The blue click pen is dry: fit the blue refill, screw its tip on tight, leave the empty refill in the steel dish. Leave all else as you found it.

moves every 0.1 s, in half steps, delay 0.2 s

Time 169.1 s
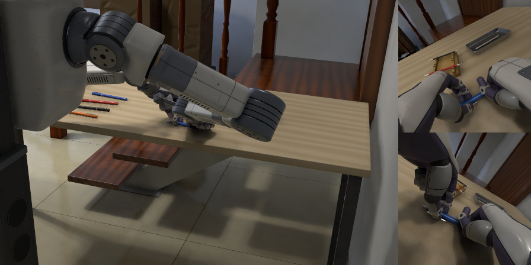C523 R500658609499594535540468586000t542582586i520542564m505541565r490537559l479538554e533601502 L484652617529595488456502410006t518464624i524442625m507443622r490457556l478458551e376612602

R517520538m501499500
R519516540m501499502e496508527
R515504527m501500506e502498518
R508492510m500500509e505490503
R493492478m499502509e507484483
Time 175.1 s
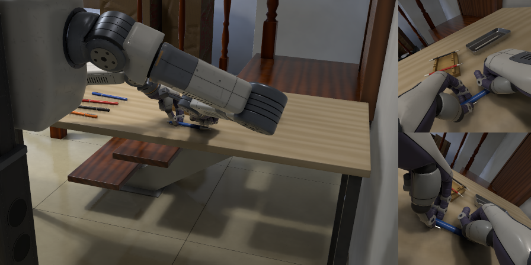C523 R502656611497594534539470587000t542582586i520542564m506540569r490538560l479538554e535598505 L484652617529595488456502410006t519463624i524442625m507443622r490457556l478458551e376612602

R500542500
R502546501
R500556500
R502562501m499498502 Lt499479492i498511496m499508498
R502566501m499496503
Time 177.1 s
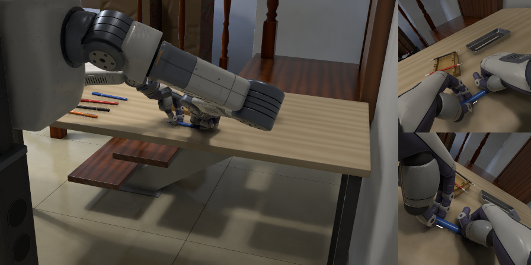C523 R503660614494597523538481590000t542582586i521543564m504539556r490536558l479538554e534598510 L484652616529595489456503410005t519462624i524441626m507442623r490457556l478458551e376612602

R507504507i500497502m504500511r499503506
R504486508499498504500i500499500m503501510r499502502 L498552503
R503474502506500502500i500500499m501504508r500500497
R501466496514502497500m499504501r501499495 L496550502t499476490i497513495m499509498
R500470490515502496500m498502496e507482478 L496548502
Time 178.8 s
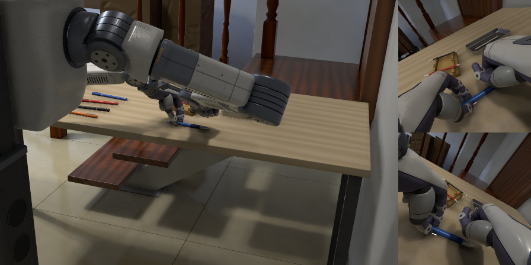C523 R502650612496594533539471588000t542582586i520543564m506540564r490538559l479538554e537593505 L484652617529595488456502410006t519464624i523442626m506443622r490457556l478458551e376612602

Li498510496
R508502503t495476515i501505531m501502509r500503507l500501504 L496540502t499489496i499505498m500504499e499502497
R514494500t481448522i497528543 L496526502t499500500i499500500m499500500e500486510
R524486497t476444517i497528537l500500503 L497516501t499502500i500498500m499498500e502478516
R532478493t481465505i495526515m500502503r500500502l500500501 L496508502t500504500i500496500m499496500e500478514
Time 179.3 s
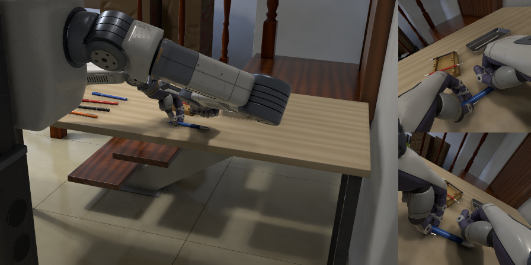C523 R503649611496594533539472588000t536560600i522547592m507541571r490540564l479538557e537592504 L484652617528595488456502410007t519465624i524442625m506443622r490457556l478458551e376610603

R536470490t491480501i497512504l500500501 L497504501t499511500i500489500m500488502r500501502l500501501e502482511
R540464488t496492500 L499502502t497519500i500483500m500478503r500500504l501503503e500482510
R542462485t497495500 L500490500t496519499i500488500m501476503r500501504l500501504e502482508
R542464485l501501501 L501472503t497509499m501478502r500503504l500501503e500480510
R540468488t500500499 L498456503t498500500i499500500m500494501r500502504l501501505
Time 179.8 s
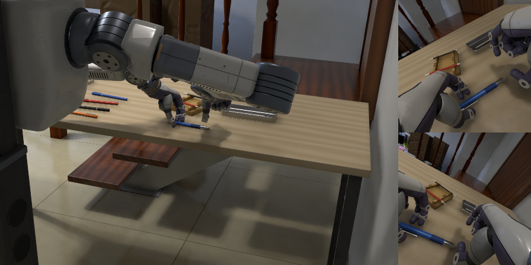C523 R513641608496595532539472588024t516520607i516574608m507543574r490540566l478538559e539582498 L483651617527596487457500410042t517482624i524426626m506424624r490458560l478460553e376605607

R534472489t501500500 L492446504t499496501m500507501r500501505
R526476491 L479440510i500501500m500511501l501500504
R519484494 L461438515t500498500m500508500
R512490496 L448436520r500500501
L443440519e450468527
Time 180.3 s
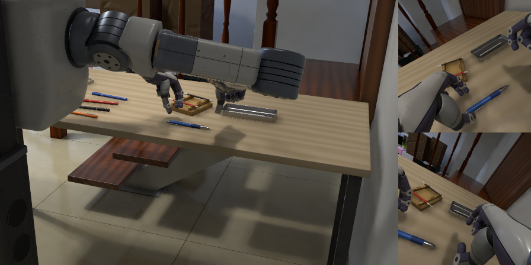C523 R521634606495595532539472588024t516519607i516575608m507543574r490540566l479539560e540574492 L479636619527596488457500410041t515481625i524426626m506425626r490460565l479461559e372599611

L450448519
L464460514
L478478507
L491490503
hold
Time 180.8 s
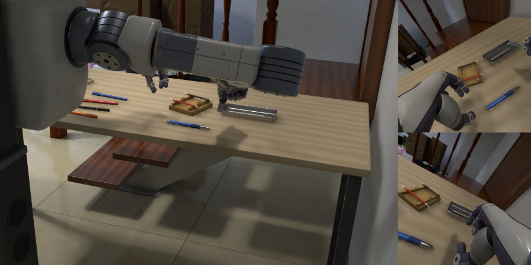C523 R521633606496595532539472588024t516519607i516575608m507543574r490540566l479539560e540573492 L468624623527595487457500410040t515480624i524426626m506426625r490460566l479461560e362593616

hold
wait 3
R499498497
R498496496
R498496496
R498498499
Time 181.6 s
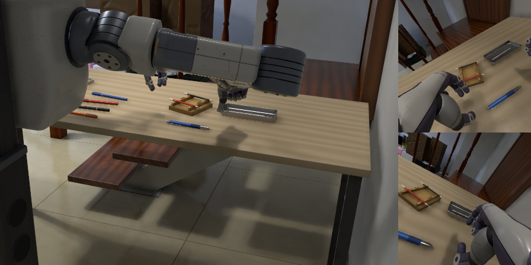C523 R521633605496595532539472588024t516519607i516575608m507543574r490540566l479539560e540573492 L468624623527596487457500410040t515480624i524426626m506426625r490460566l479461560e362593616

hold
hold
hold
hold
hold
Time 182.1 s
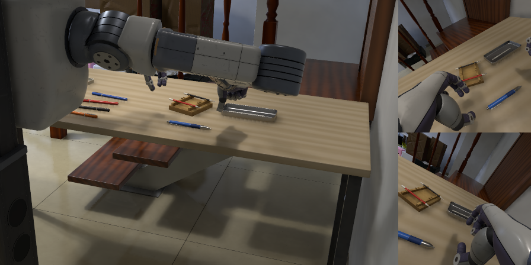C523 R521632605496595532539472588024t516519607i516575608m507543574r490540566l479539560e540572492 L468624623527596487457500410040t515480624i524426626m506426625r490460566l479461560e362593616

hold
hold
hold
hold
hold
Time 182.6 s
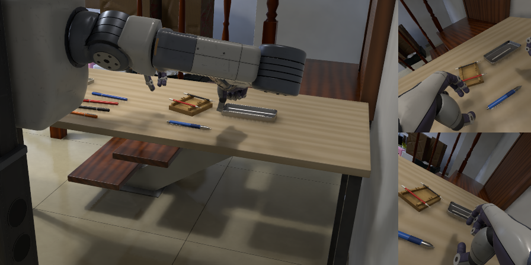C523 R521632605496595532539472588024t516519607i516575608m507543574r490540566l479539560e540572492 L468624623527596487457500410040t515480624i524426626m506426625r490460566l479461560e362593616

done
